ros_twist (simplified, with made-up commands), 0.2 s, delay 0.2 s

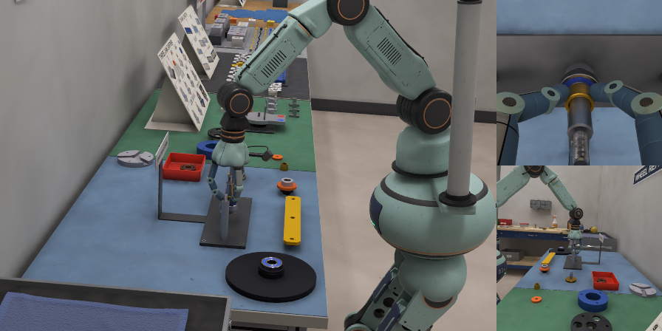R 475 189 933, 1 1 -100, 49 87 1, 22, tips 0 -19 146, 18 9 146, -16 9 146. Base. Camera 353 1841 1648, 4 -93 -36, -100 -7 6

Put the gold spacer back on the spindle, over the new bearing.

twist: {linear: {x: 0.000, y: 0.000, z: 0.000}, angular: {x: 0.00, y: 0.00, z: 0.00}}
gripper: {position: 0.007}
thumb: {thumb_x: 0.000, thumb_y: -0.010, thumb_z: 0.005}
index: {index_x: 0.008, index_y: 0.012, index_z: 0.002}
middle: {middle_x: -0.018, middle_y: 0.005, middle_z: 0.009}
cmd_vel: {linear: {x: 0.000, y: 0.000}, angular: {z: 0.00}}
